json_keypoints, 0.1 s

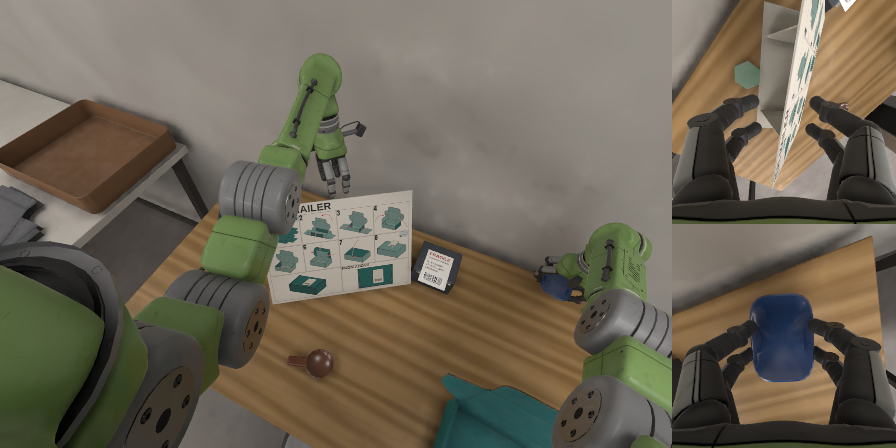R 658 -432 887, 18 -8 -98, -42 -91 0, 56, tips 18 -37 146, 18 35 146, -18 38 146, -18 -43 146. L 638 202 1095, -12 -16 -98, -81 -56 19, 55, tips 19 36 146, 18 -36 147, -18 -35 146, -18 35 147. Base. Camera 107 22 1673, 57 19 -80, 31 -95 0
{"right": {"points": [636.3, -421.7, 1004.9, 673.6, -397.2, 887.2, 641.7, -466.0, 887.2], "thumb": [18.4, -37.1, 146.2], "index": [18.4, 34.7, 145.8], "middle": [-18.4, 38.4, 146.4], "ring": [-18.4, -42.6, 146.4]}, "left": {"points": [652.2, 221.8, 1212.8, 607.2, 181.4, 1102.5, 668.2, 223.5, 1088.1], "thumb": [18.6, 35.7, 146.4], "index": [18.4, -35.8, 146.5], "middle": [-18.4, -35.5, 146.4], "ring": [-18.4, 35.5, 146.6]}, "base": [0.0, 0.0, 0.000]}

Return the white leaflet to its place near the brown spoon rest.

{"right": {"points": [636.2, -421.9, 1005.3, 670.3, -404.1, 887.6, 644.7, -459.3, 887.6], "thumb": [18.3, -32.3, 145.8], "index": [18.4, 18.5, 142.4], "middle": [-18.4, 17.9, 142.6], "ring": [-18.4, -16.2, 141.7]}, "left": {"points": [665.3, 216.8, 1190.2, 606.5, 185.1, 1083.7, 670.7, 219.7, 1064.6], "thumb": [18.5, 35.9, 146.4], "index": [18.4, -36.1, 146.6], "middle": [-18.4, -35.8, 146.4], "ring": [-18.4, 36.1, 146.6]}}
